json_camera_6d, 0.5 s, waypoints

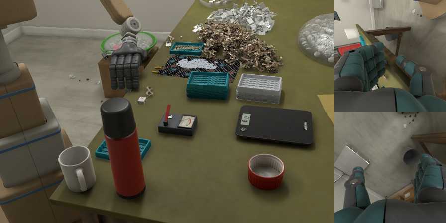R -490 250 661, 7 82 56, 88 -32 36, 156, tips 0 -96 181, 43 93 184, 14 93 184, -14 93 184, -43 93 184. L -154 -99 1365, 0 93 -37, 15 36 92, 34, tips 0 32 180, 43 -28 183, 14 -28 183, -14 -28 183, -43 -28 183. Camera 1413, -7 -82 -56
{"right": {"position": [-0.490, 0.250, 0.661], "rotation": [-0.471, -0.469, 0.747, 0.879, -0.318, 0.356], "gripper": 0.156, "thumb": [0.000, -0.096, 0.181], "index": [0.043, 0.093, 0.184], "middle": [0.014, 0.093, 0.184], "ring": [-0.014, 0.093, 0.184], "little": [-0.043, 0.093, 0.184]}, "left": {"position": [-0.154, -0.099, 1.365], "rotation": [-0.989, 0.050, 0.137, 0.146, 0.363, 0.920], "gripper": 0.034, "thumb": [0.000, 0.032, 0.180], "index": [0.043, -0.028, 0.183], "middle": [0.014, -0.028, 0.183], "ring": [-0.014, -0.028, 0.183], "little": [-0.043, -0.028, 0.183]}}

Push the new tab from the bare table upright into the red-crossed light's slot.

{"right": {"position": [-0.490, 0.250, 0.661], "rotation": [-0.471, -0.468, 0.748, 0.879, -0.318, 0.355], "gripper": 0.156, "thumb": [0.000, -0.096, 0.181], "index": [0.043, 0.093, 0.184], "middle": [0.014, 0.093, 0.184], "ring": [-0.014, 0.093, 0.184], "little": [-0.043, 0.093, 0.184]}, "left": {"position": [-0.161, -0.103, 1.364], "rotation": [-0.993, 0.088, 0.081, 0.109, 0.388, 0.915], "gripper": 0.033, "thumb": [0.000, 0.032, 0.181], "index": [0.043, -0.028, 0.183], "middle": [0.014, -0.029, 0.183], "ring": [-0.014, -0.029, 0.184], "little": [-0.043, -0.028, 0.183]}}
